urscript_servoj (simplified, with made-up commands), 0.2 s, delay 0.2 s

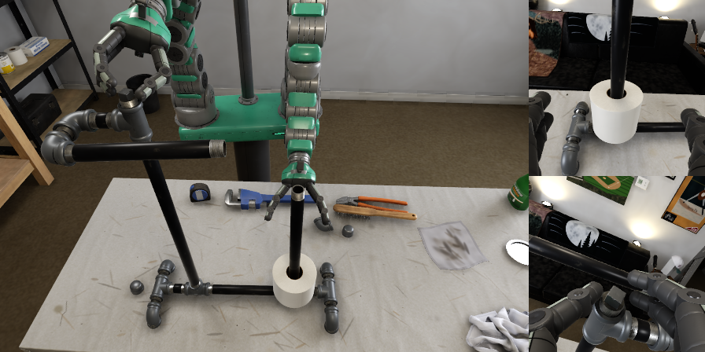R joints 10 4 -12 15 11 12 79, 786 -156 669, 93 -11 -35, 4 -92 39, 25, tips 0 -23 145, 12 19 146, -12 20 146. L joints -7 7 1 37 -1 -18 89, 696 126 223, 92 -13 -38, -14 -99 0, 126, tips 0 75 146, 12 -74 147, -12 -74 147. Camera 1261 41 925, -72 1 -70, 4 100 -4
right: servoj([0.1748, 0.0686, -0.2114, 0.2695, 0.1891, 0.2052, 1.3843])
right: rq_move(204)
right: set_thumb([0.000, -0.023, 0.145])
right: set_index([0.012, 0.019, 0.146])
right: set_middle([-0.012, 0.020, 0.146])
left: servoj([-0.1290, 0.1170, 0.0134, 0.6405, -0.0127, -0.3184, 1.5455])
left: rq_move(0)
left: set_thumb([0.000, 0.075, 0.146])
left: set_index([0.012, -0.074, 0.147])
left: set_middle([-0.012, -0.074, 0.147])

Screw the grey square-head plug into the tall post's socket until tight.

right: servoj([-0.1208, 0.0735, 0.0824, 0.2891, 0.1509, 0.1890, 0.8152])
right: rq_move(206)
right: set_thumb([0.000, -0.022, 0.145])
right: set_index([0.012, 0.020, 0.146])
left: servoj([-0.1301, 0.1170, 0.0130, 0.6404, -0.0098, -0.3183, 1.5451])
left: set_middle([-0.012, -0.073, 0.147])
